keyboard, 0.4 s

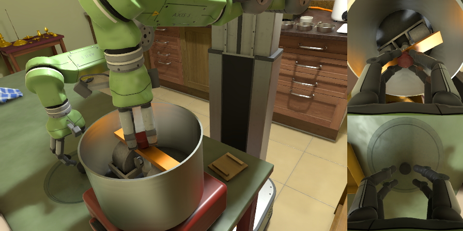R -328 455 531, 0 100 0, -70 0 -72, 34, tips 18 -25 147, 18 25 146, -18 25 146, -18 -25 146. L -90 285 370, 0 100 0, -19 0 98, 14, tips 19 15 146, 18 -15 146, -18 -14 146, -18 15 146. Base. Camera 535, -5 54 84, 100 10 0

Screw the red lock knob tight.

L> a1 r1 w1 e4 z8 thumb 0 5 0 index 0 -5 0 middle 0 -6 0 ring 0 5 0
